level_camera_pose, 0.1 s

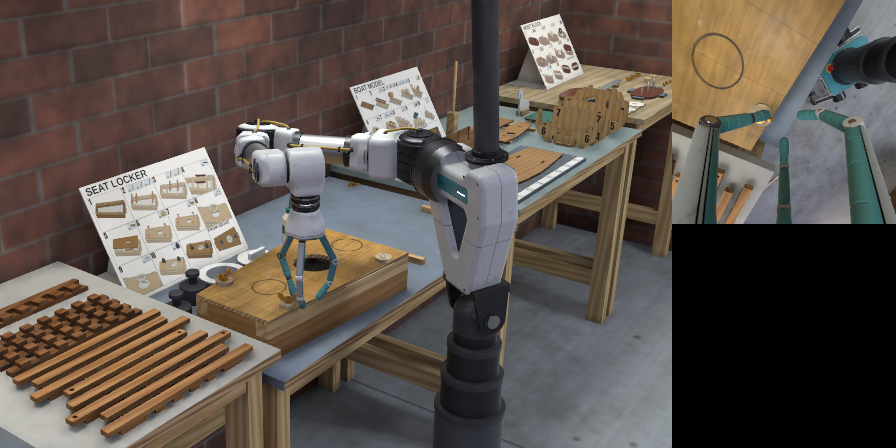R -56 842 1671, 0 100 1, 77 1 -63, 47, tips 0 -31 200, 25 15 199, -25 15 199. Base. Camera 971, 0 37 93, 100 -1 0
R486711668500600501577501437047t500500500i500500500m500500500 B500500500

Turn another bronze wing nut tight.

R486709665500600500577500436043t500506499i500499500m501500500
